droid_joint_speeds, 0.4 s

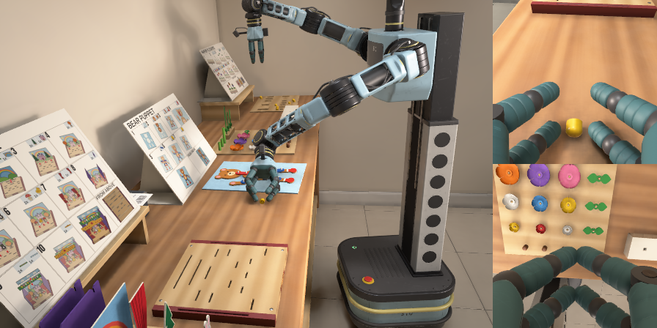R joints 117 34 -97 67 -71 107 -50, 540 -226 1125, -3 0 -100, -9 -100 0, 0, tips 19 -5 130, 19 8 130, -19 7 130, -19 -7 130. L joints 76 30 -113 66 -140 98 44, 554 412 811, 11 89 -45, 99 -12 0, 23, tips 19 20 131, 19 -20 131, -19 -19 131, -19 19 131. Torso joints 661. Base. Camera 549 1512 1343, 4 -93 -37, -100 -1 -7

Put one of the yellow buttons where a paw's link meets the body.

[0.00, 0.00, 0.00, 0.00, 0.00, 0.00, 0.00, 1.00, 0.000, 0.000, 0.000, 0.000, 0.000, 0.000, 0.000, 0.000, 0.000, 0.000, 0.000, 0.000, -0.01, 0.00, 0.00, -0.01, 0.00, 0.00, 0.00, 0.84, 0.000, -0.012, -0.002, 0.000, 0.015, -0.001, 0.000, 0.011, -0.002, 0.000, -0.012, 0.000, 0.000, 0.000, 0.000, 0.000]
